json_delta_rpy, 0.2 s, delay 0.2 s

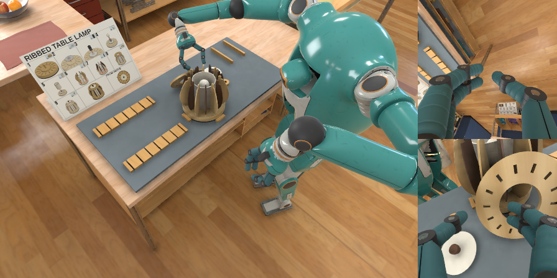R 448 -344 129, -22 84 -49, 97 15 -17, 59, tips 0 -39 145, 12 38 147, -12 38 147. L 433 338 292, 25 -21 -95, 1 98 -21, 12, tips 0 15 145, 12 -14 146, -12 -14 147. Base. Camera 659 661 953, -16 -56 -81, -97 25 2

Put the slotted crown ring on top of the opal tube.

{"right": {"position": {"x": -0.9, "y": 3.8, "z": -2.9}}}
